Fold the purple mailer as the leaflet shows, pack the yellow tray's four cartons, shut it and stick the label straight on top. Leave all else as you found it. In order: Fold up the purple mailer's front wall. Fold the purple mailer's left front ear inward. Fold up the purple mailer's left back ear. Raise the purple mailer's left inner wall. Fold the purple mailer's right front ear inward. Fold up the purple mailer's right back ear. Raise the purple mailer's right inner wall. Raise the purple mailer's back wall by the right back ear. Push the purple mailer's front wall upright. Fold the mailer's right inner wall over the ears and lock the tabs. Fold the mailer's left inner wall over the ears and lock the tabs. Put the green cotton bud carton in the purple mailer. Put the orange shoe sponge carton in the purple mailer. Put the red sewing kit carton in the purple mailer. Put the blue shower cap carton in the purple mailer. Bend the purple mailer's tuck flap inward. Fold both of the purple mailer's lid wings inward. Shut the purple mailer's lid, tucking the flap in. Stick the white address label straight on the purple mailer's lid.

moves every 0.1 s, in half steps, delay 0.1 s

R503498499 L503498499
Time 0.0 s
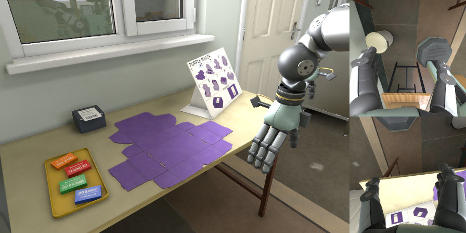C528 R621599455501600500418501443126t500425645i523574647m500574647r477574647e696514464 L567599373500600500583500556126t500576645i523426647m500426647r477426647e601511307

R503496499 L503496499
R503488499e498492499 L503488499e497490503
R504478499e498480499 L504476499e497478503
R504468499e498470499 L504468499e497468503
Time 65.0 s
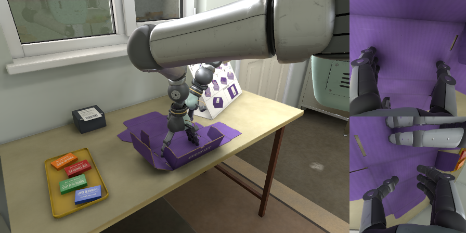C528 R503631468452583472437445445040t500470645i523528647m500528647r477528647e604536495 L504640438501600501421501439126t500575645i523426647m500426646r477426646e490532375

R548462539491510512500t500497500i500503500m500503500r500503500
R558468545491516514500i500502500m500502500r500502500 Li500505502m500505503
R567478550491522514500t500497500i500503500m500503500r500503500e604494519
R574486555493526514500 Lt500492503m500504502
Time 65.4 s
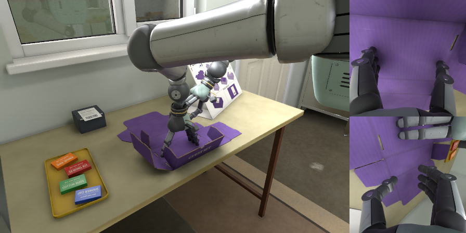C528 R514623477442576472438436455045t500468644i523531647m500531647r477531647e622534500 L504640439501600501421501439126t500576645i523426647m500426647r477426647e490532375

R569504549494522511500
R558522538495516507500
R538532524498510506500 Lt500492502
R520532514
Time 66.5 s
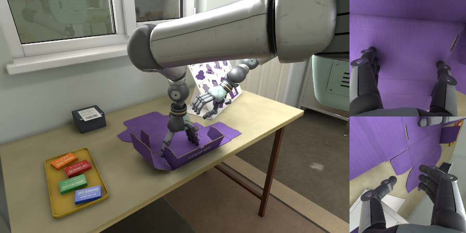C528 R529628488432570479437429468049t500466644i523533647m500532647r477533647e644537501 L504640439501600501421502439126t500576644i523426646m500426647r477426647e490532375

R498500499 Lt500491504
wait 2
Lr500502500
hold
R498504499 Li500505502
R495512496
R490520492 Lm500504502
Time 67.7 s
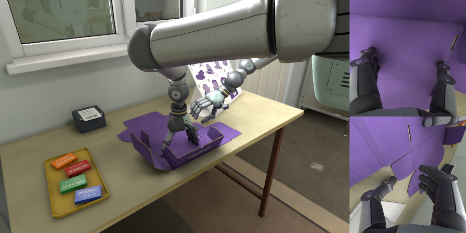C528 R526634486432570479437429468049t500466644i523533647m500532647r477533647e640540500 L504640439501600501421501439126t500576645i523426646m500426647r477426646e490532375

R485504488e478500501
R485498488t500498501e482496502
R486492486e491500501 Lr500502501
R488484487t500500501 Li500504502
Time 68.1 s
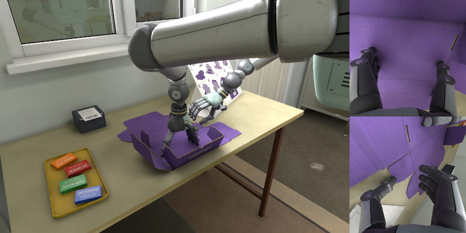C528 R525634485432571480436430467050t500465644i523533647m500532647r477533647e637540500 L504640439501600501421501439126t500576645i523426646m500426647r477426646e490533375

R488474487t500502501
R484464486499500497500t500505501 Lm500503501
R477460481500498494500t500508500 Li500505502
R471460475503496491500t500510500
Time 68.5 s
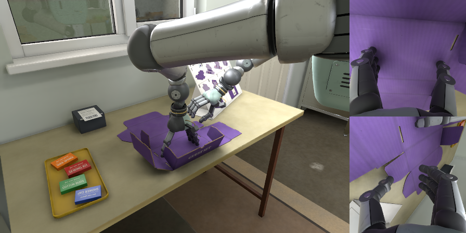C528 R523629484434572480435431467056t500458646i523533647m500532647r477533647e637538501 L504640439501600501421501439126t500576645i523426647m500426647r477426646e489533375

R463464467505492485500t500512499 Lr500502501
R456470463504488482500t500514499 Li500504502
R455480460503486486500t500515498
R456490458501484492500t500514498 Lr500501501
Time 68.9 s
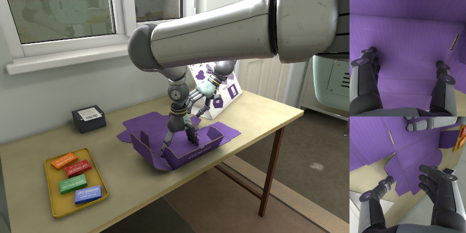C528 R518621481444581482429442460055t500459646i523533647m500532647r477533647e627532502 L504640438501600501421502438126t500576645i523426647m500427647r477427647e489533375

R456500463499484497500t500511498
R461510467497484503500t500500501i500499500r500499500e455506488
R466518471495482507500t500495502e460510487
R471526475496484505500t500497502i500497500m500497500r500496500 Lt500492503
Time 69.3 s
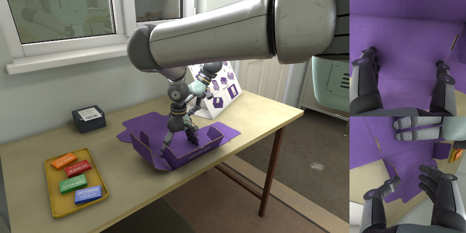C528 R509620472450583476433445451040t500475643i523533647m500532647r477533647e615531500 L504640438501600501421501438126t500575645i523426647m500426647r477426647e490533375

R471534479499488504500t500497501i500497500r500497500
R476540485502494501500t500499500i500497500m500497500r500497500
R481544489504498495500t500502500i500499500m500499500r500499500
R486536493505500493500t500508498i500497499m500496499r500496499
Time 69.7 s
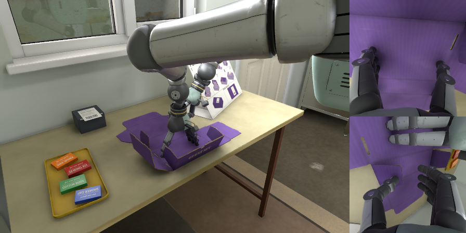C528 R503627468450582470439443445041t500471645i523530647m500530647r477529647e607535496 L504640438501600501421501438126t500575645i523426647m500426647r477426647e490532375

R491526495504502495500t500514497i500494499m500493499r500493499
R494514498503502497500t500514496i500493498m500492498r500492498 Lr500501500
Rt500494502i500500501m500500501r500501501 Lt500492502
Rt500487503i500502501m500503501 Lm500502501
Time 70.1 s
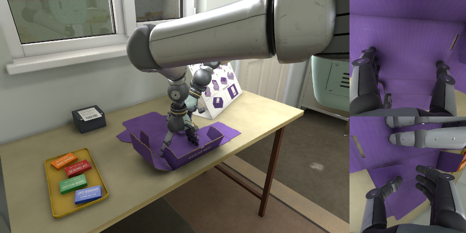C528 R501633466454584473436447444025t500482642i523525645m500524646r477524646e602537493 L504640438501600501421501438126t500575645i523426647m500426647r477426647e490532375

R500500500t500484503r500504501 Lt500493502
Rt500488502
Rt500492501 Lt500493503i500505501
R503500503t500492501i500502500m500501500r500502500
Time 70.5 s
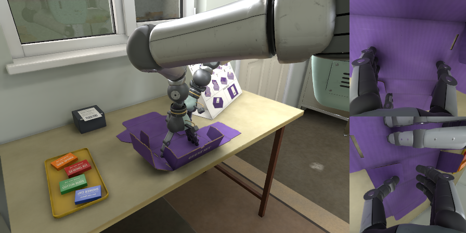C528 R501633466453584473436447444038t500471645i523526646m500527647r477527647e602537493 L504640438501600501421502438126t500575644i523426647m500426647r477426647e490532375

R509494505497500501500
R515484512496500505500t500492501i500503500m500502500r500502500
R525468520495502509500m500503500r500502500
R538460529492504510500t500495500i500503500m500504500r500503500 Lt500492504
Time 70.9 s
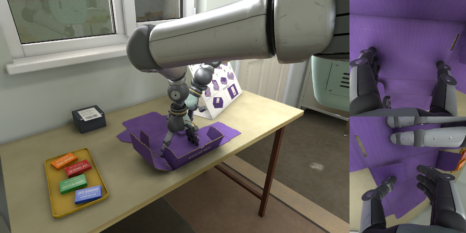C528 R502631467452583472437445445045t500465646i523528646m500528647r477528647e605537495 L504640438501600501421502438126t500576645i523426646m500426647r477426647e490533375

R551462540491510512500t500497499 Li500504502
R562470546491516514500t500502499i500502500r500502500e597488525
R577484541491514512500t500505499
R586496527494508511500t500501500
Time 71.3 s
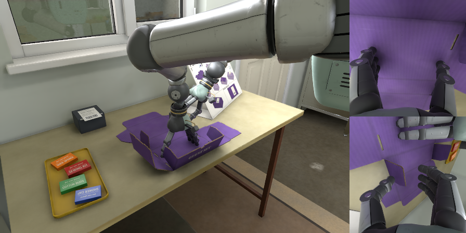C528 R513623476443577472438437453052t500461645i523531646m500531647r477531647e623534501 L504640438501600501421501438126t500575645i523426646m500426647r477426647e490532375

R593506513495500507500t500505499i500498499m500498499r500498499
R599514502497492503500t500502500i500501500m500501500r500501500
R603516497497490503500r500502500 Lt500493502m500502500
R604516495497488503500
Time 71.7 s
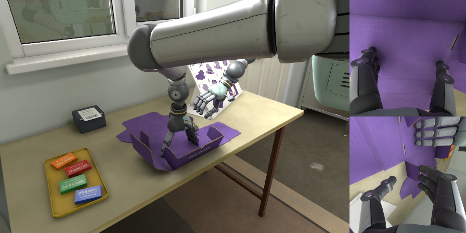C528 R533624480439573469441432456047t500465645i523531646m500531646r477530646e644533502 L504640438501600501421501438126t500575645i523426647m500426647r477426647e490532375

R599516496499488502500i500502500m500502500
R593514496499490502500m500501500
R576512496497492501500
R549506499497494501500
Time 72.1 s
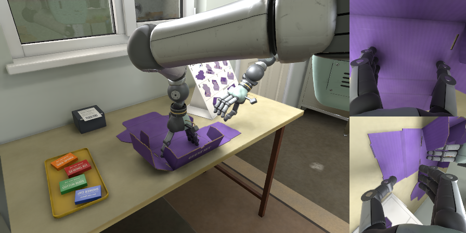C528 R556627479440571464446430453049t500466645i523533646m500533647r477532646e661530499 L504640438501600501421502438126t500576645i523426647m500426646r477426647e490533375

R522504497 Lm500501501
R505502498500498500500
Lr500500501
hold
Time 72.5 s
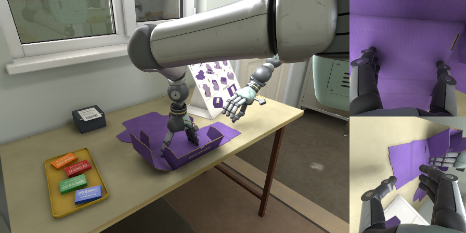C528 R562628479440570461448429452049t500466645i523533646m500533647r477533646e666529498 L504640438501600501421502438126t500576645i523426647m500426646r477426647e490533375

Lt500493503
R498508499e488500504 Li500504502
R496518499 Lr500501500
R491524497500498500500
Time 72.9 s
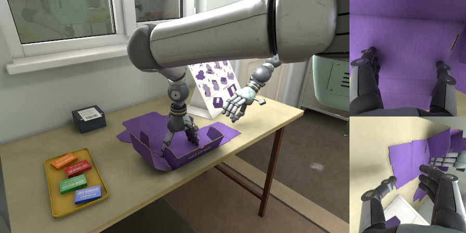C528 R562629479440570461448429452049t500466645i523533646m500533647r477533646e665529498 L504640438501600501421502438126t500576645i523426647m500426646r477426647e490532375

R489528494 Lm500501501r500500499
R486520491
R483510488
R484504486t500499500
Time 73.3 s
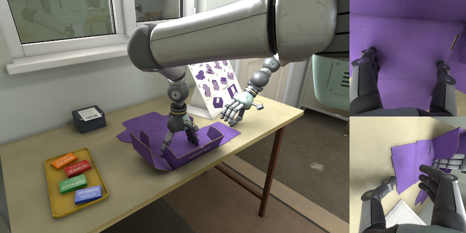C528 R560634478441570460449429451048t500467645i523533646m500533647r477533646e661532499 L504640438501600501421502438126t500576645i523426647m500426647r477426646e490532375

R486500486t500498500
R488494487t500497501
R487486489t500498501 Li500503501
R487478489
